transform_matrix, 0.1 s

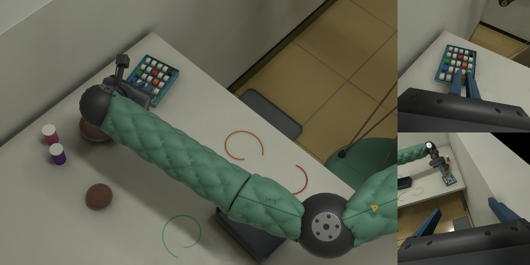R 496 -497 308, 70 30 -65, 45 -89 8, 110. L 829 -176 51, -51 -57 -64, -74 67 0, 11. Camera 924 560 1135, -16 -47 -87, -97 22 5
right matrix: 0.550 0.452 0.702 0.496 0.345 -0.889 0.302 -0.497 0.760 0.076 -0.645 0.308; gripper: 0.110
left matrix: -0.430 -0.743 -0.513 0.829 -0.481 0.669 -0.567 -0.176 0.764 0.003 -0.645 0.051; gripper: 0.011

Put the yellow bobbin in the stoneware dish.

right matrix: 0.549 0.452 0.703 0.495 0.345 -0.889 0.301 -0.497 0.761 0.077 -0.644 0.308
left matrix: -0.430 -0.746 -0.509 0.832 -0.480 0.666 -0.570 -0.173 0.765 -0.001 -0.644 0.064; gripper: 0.008
